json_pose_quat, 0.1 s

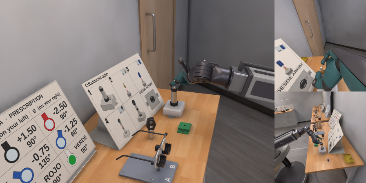R 671 158 157, 75 14 -64, 18 -98 0, 10, tips 18 26 105, 18 69 105, 7 34 79, -8 29 71, -18 31 64. Base. Camera 125 1097 646, 57 -70 -44, -79 -61 -5
{"arm": {"position": [0.671, 0.158, 0.157], "rotation": [0.039, -0.902, -0.081, -0.422], "gripper": 0.010, "thumb": [0.018, 0.026, 0.105], "index": [0.018, 0.069, 0.105], "middle": [0.007, 0.034, 0.079], "ring": [-0.008, 0.029, 0.071], "little": [-0.018, 0.031, 0.064]}, "base": [0.000, 0.000, 0.000]}

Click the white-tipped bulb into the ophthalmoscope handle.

{"arm": {"position": [0.671, 0.145, 0.170], "rotation": [0.039, -0.902, -0.080, -0.422], "middle": [0.006, 0.036, 0.086], "ring": [-0.008, 0.030, 0.074], "little": [-0.018, 0.031, 0.066]}}
